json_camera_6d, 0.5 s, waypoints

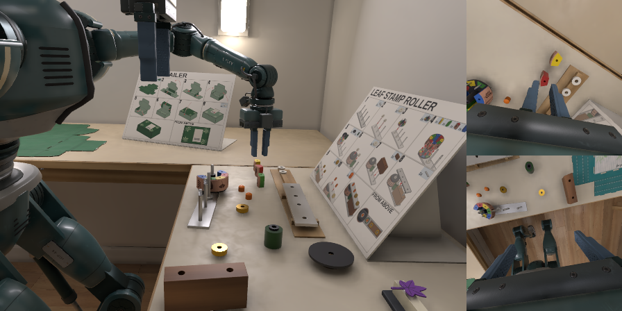R -114 -127 503, -3 96 28, 4 28 -96, 110. L 74 -11 952, -3 96 28, 95 -6 30, 21. Base. Camera 328, 3 -96 -28
{"right": {"position": [-0.114, -0.127, 0.503], "rotation": [0.999, 0.022, 0.048, 0.040, 0.282, -0.959], "gripper": 0.110}, "left": {"position": [0.074, -0.011, 0.952], "rotation": [-0.308, -0.274, 0.911, 0.951, -0.063, 0.302], "gripper": 0.021}, "base": [0.000, 0.000, 0.000]}

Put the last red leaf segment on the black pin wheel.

{"right": {"position": [-0.114, -0.127, 0.503], "rotation": [0.999, 0.022, 0.048, 0.040, 0.282, -0.959], "gripper": 0.110}, "left": {"position": [0.073, 0.025, 0.964], "rotation": [-0.309, -0.273, 0.911, 0.951, -0.064, 0.303], "gripper": 0.030}, "base": [0.000, 0.000, 0.000]}
